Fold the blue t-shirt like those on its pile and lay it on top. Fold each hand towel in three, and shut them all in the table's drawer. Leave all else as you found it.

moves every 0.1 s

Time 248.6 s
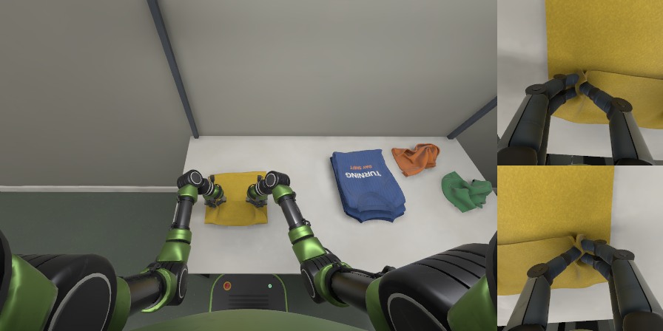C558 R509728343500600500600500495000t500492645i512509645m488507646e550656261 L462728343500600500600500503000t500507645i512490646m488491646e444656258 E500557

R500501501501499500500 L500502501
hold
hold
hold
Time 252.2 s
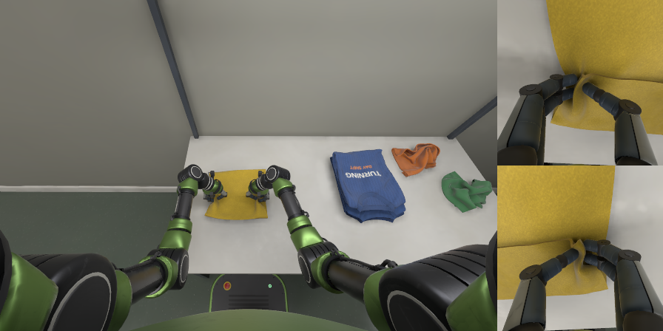C558 R511730350500600500600500497007t500489641i512513644m488513643e549654268 L460730351500600500600500501008t500512641i512487644m488487644e444655266 E500557

R504500499t500496503i500502502m500502502 L496500499t500504503m500498502
R504500499t500497502 L497500499t500504502i500499501
R504499499t500497502 L497500499i500499501
R504500499i500501501m500501501 L497500499t500502501m500499501
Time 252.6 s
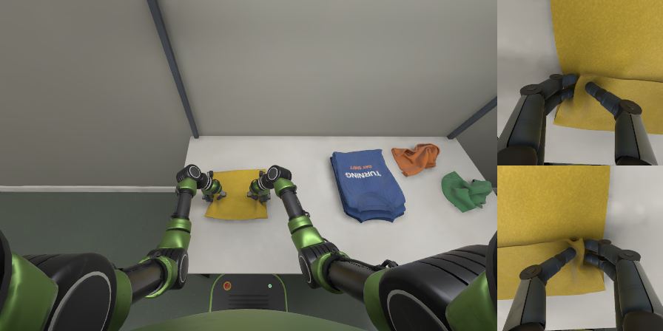C558 R512730350500600500600500497013t500485644i512515645m488515645e549654268 L459730351500600500600500501014t500516644i512486645m488485645e443655266 E500557

R504500499t500498501 L496500499t500502501m500499501
R504500499 L496500499t500502501
R504500499 L496500499i500499501
R504500499 L496500499m500499500
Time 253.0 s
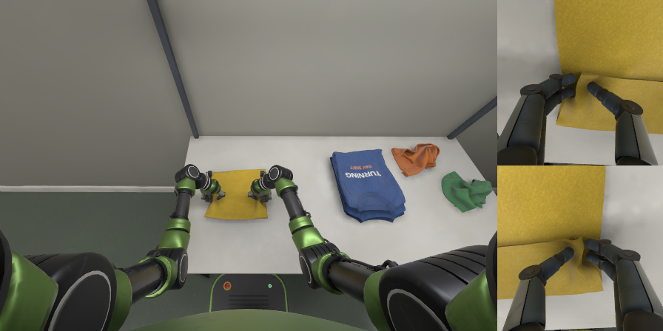C558 R513730350500600500600500497016t500482645i512515646m488516646e549654268 L457730351501600501600499501018t500519645i512485646m488484646e443655266 E500557

R504500499
hold
Rt500501500 Lt500499500
hold
hold
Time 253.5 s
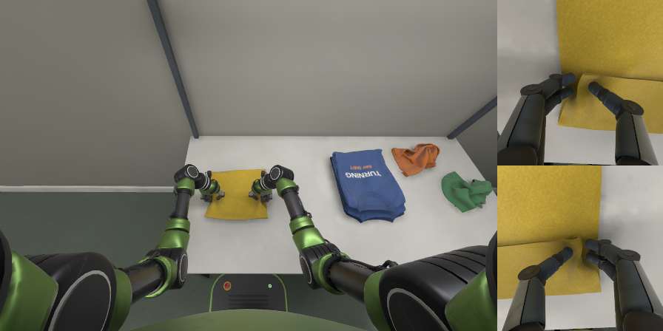C558 R514730350500600500600500497018t500481645i512515646m488516646e550654267 L457730351501600500600499501020t500521645i512485647m488483646e443655266 E500557

R501495500500502500500t500501500i500502500m500502500 L498494500500498501500t500499500i500498500m500498500
R502488501500505500500t500496500i500507500m500507500 L498487500500495501500t500504500i500493500m500494500
R503478502500509500500t500490500i500512500m500512500 L497478502500491501500t500508500i500488500m500489500
R503470505500512500500t500489500i500512500m500512500 L498471504500488500500t500509500i500488500m500489500
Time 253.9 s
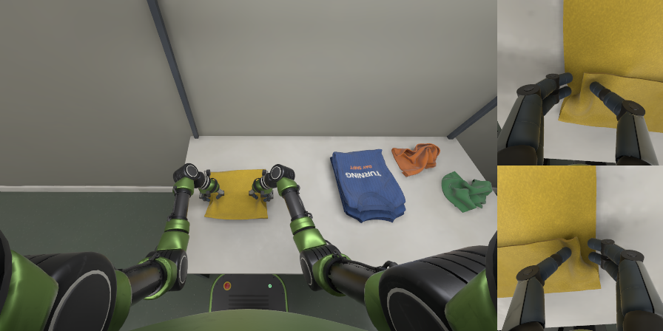C558 R515727350500600500600500493028t500476646i512521646m488522646e550655266 L456727351500600500600500506029t500525645i512479647m488478646e443655264 E500557

R503472509500514500500 L498473509500486500500
R502479515500515500500 L499479512500485500500
R501487518500516500500t500499500 L499487515500483500500i500498500
R500491519500518500500 L500491516500481500500
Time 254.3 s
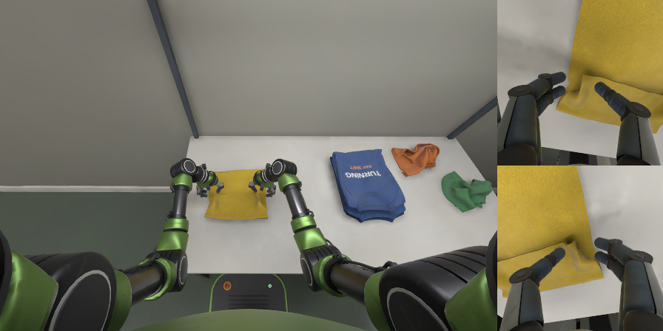C558 R515719355499600500597500476044t500469646i512529646m488530646e550655267 L456719355500600500597500523043t500531646i512471647m488471646e443655265 E500557

R500494519500519500500 L500494517500479500500
R500495519501519500500 L500495517500478500500
R500496521501519500500 L500496518500478500500
R500496522501519499500 L501496519501479500500
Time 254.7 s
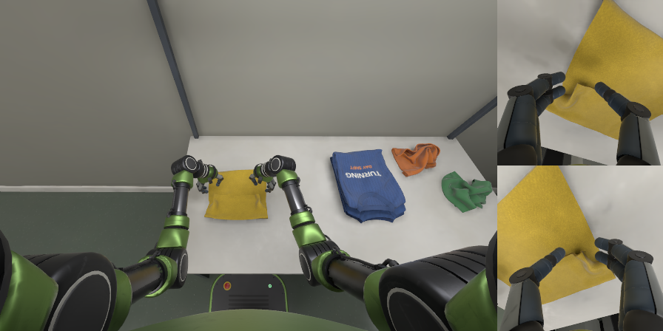C558 R515718362499600500589500455044t500469646i512529646m488530646e549654269 L456718361500600499588500547043t500531646i512470647m488470646e443655266 E500557

R500496524500519500500 L501496520501479500500
R500496524500519500500 L501497520501479500500
R500497524500519500500 L500496520501479500500
R500496524501519500500 L500496520501479500500
